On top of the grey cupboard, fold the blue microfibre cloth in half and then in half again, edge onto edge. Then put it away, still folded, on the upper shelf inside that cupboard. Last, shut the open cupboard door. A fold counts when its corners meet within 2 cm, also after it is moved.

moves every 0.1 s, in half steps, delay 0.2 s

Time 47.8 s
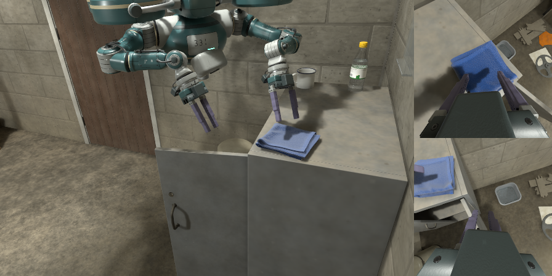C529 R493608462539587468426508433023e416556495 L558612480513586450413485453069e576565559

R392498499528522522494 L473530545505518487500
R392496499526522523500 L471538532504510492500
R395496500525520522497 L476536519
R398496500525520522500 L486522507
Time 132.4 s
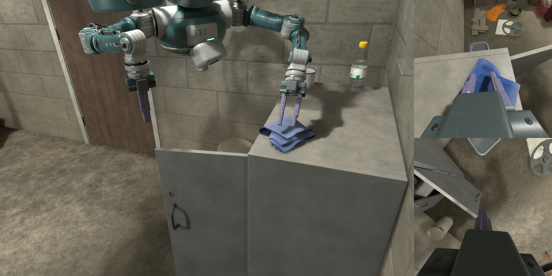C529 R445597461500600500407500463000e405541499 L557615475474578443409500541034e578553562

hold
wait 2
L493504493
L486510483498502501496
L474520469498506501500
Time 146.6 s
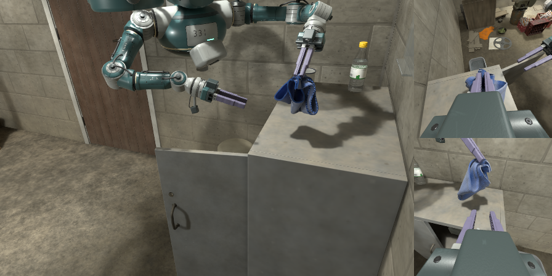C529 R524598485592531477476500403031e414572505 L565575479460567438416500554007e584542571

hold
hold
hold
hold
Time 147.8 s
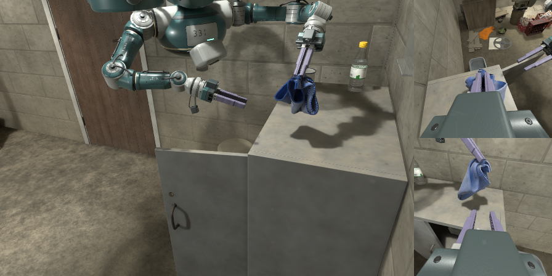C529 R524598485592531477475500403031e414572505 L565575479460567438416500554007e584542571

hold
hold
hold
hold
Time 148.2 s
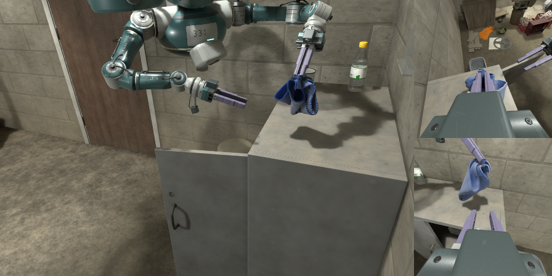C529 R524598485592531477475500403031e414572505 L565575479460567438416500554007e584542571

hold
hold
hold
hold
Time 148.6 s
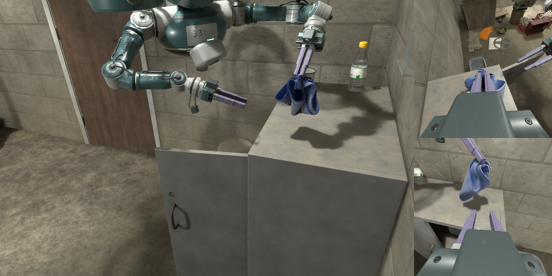C529 R524598485592531477475500403031e414572505 L565575479460567438416500554007e584542571

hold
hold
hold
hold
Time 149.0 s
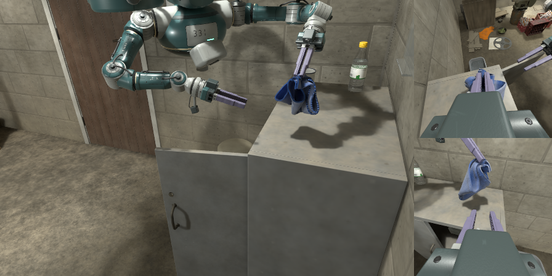C529 R524598485592531477475500403031e414572505 L565575479460567438416500554007e584542571

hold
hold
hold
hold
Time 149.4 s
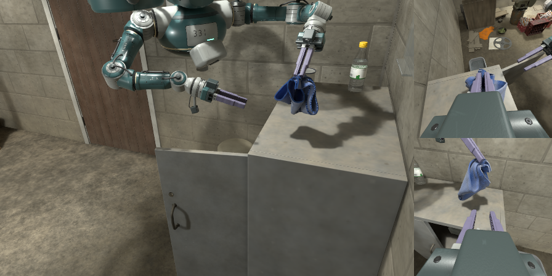C529 R524598485592531477475500403031e414572505 L565575479460567438416500554007e584542571

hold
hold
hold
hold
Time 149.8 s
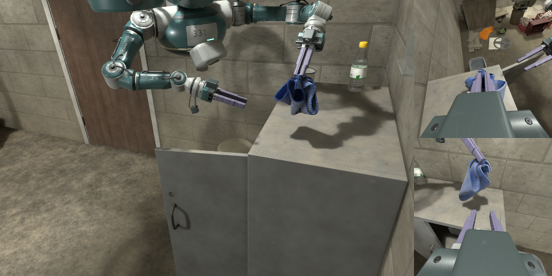C529 R524598485592531477475500403031e414572505 L565575479460567438416500554007e584542571

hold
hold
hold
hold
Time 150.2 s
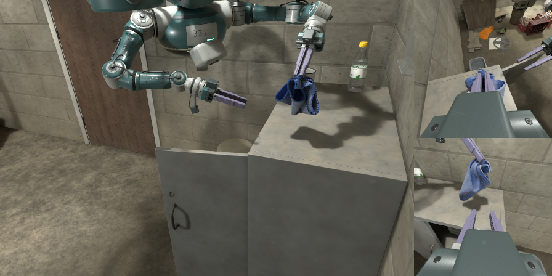C529 R524598485592531477475500403031e414572505 L565575479460567438416500554007e584542571

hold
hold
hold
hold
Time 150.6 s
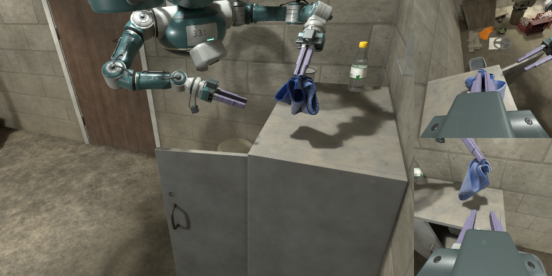C529 R524598485592531477475500403031e414572505 L565575479460567438416500554007e584542571

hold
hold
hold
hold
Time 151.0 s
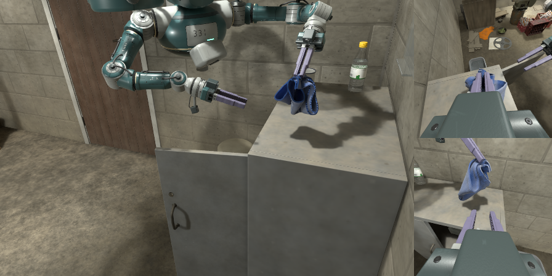C529 R524598485592531477475500403031e414572505 L565575479460567438416500554007e584542571

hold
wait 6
R507490503501496504500
R512480504502492510496
R523460506503486518500
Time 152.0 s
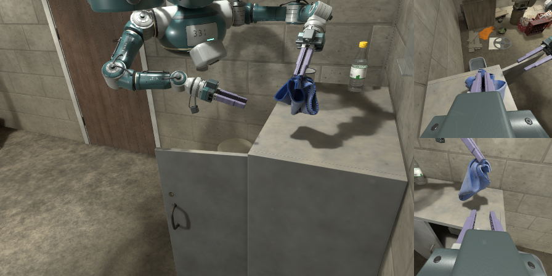C529 R524598485592531477476500403031e414572505 L565575479460567438416500554007e584542571

R530448508504480524494e543392443
R536438509504478527500e552376449
R533440509504478527500e558374465
R522458507504484519500e539420483
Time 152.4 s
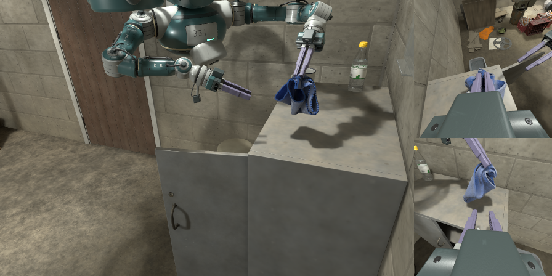C529 R529590487590542487486499401025e419559497 L564575479460567437416500554007e584542571

Re517478496
Re501524502
Re495534503
R510492500499498503500e510518500
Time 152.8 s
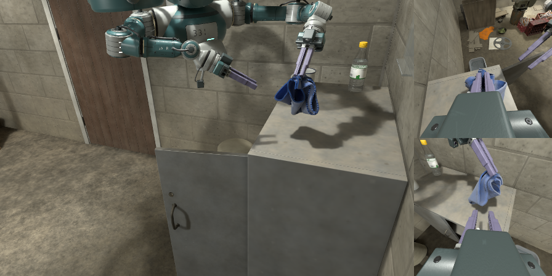C529 R533584488585552495495500400025e427543492 L564575479460567438416500554007e584542571

R525480505501490512500e538486495
R542478508501484516500e559466493
R550484509500484514500e568472497
R553496510499486513500
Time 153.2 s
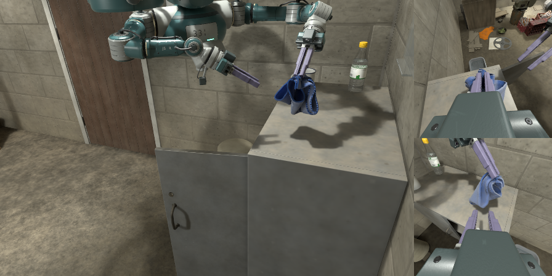C529 R536582488583556499499500400025e429546492 L564575479460567438416500554007e584542571

R556500510500486510500
R557502509500486510500
R555502508500488510500
R547502509498488508500
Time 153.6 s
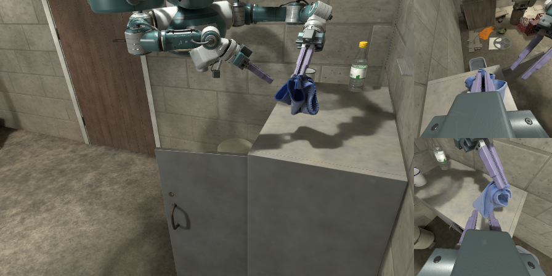C529 R546581490578563507509500400025e443543492 L565575479460567437416500554007e584543571

R536502507499492506500
R521502502498496504500
R510500500499498503500
hold
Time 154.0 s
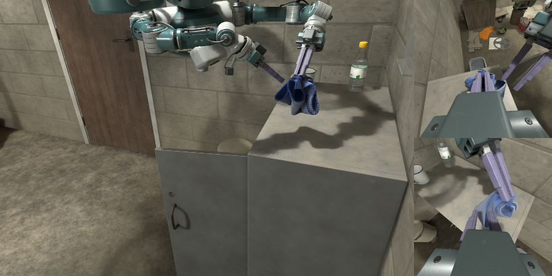C529 R555581492573567512516500401025e455543496 L565575479460567438416500554007e584543571

hold
hold
R503504498
R509510496
R515514497
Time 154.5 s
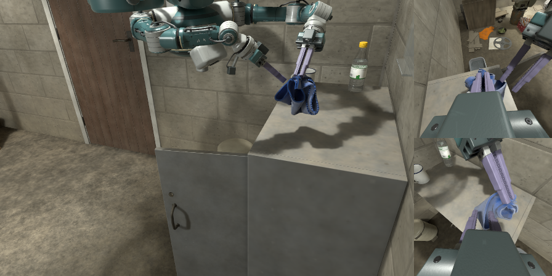C529 R555581492573567513517500401025e458543497 L565575479460567438416500554007e584543571

R518516497
R519516499
R519516504
R519516506
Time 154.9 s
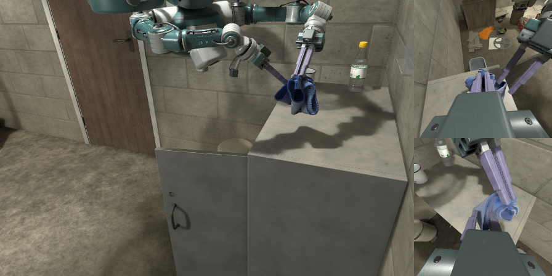C529 R558583491573567513517500401025e460544498 L565575479460567438416500554007e584543571

R516516509
R514516510
R513512508
R509508506
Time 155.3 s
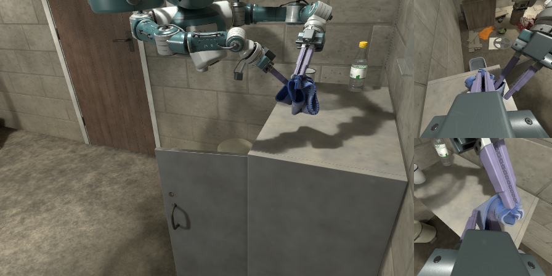C529 R561586492573567513517501401025e464546500 L565575479460567438416500554007e584543571

hold
hold
R500500500500500500475
hold
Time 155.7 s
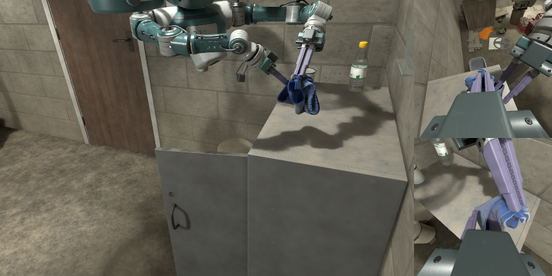C529 R563588494573567513517500401025e466547501 L565575479460567438416500554007e584543571

hold
hold
hold
hold
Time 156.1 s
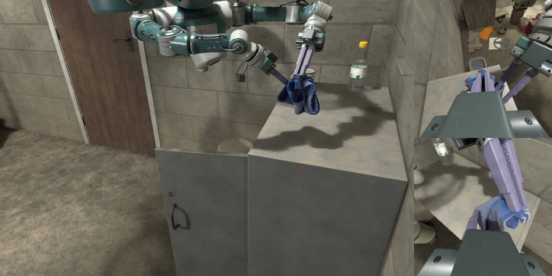C529 R563588494573567512517500401017e466547501 L565575479460567438416500554007e584543571

hold
hold
hold
hold
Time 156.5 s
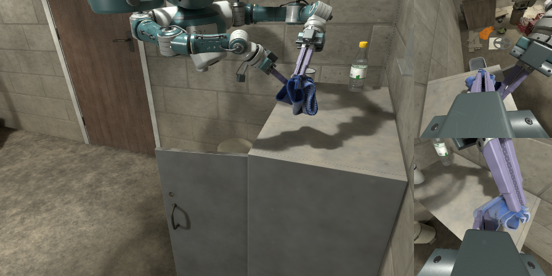C529 R563588494573567513517500401003e466547501 L565575479460567438416500554007e584543571

hold
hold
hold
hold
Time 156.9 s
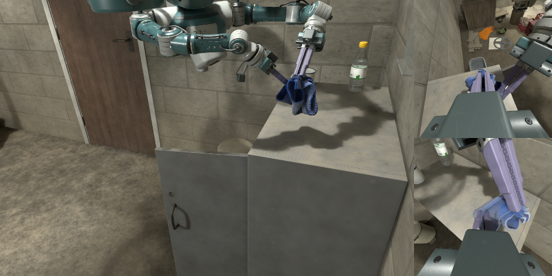C529 R563588494573567513517500401003e466547501 L565575479460567438416500554007e584543571

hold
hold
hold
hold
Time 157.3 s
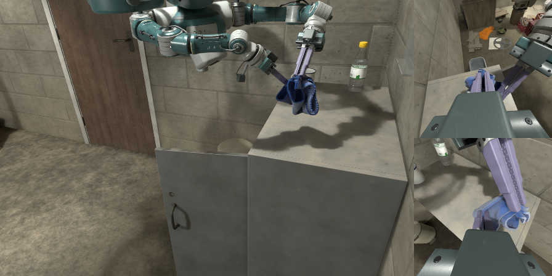C529 R563588494573567513517500401003e466547501 L565575479460567438416500554007e584543571

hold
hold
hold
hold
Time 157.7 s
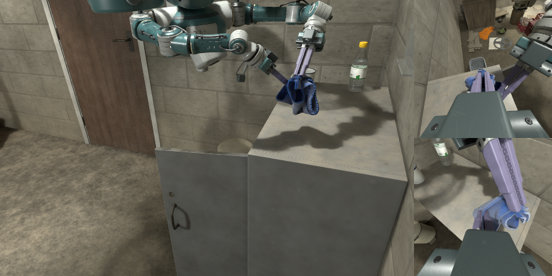C529 R563588494573567513517500401003e466547501 L565575479460567438416500554007e584543571

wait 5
L500500500500500500533
hold
hold
hold
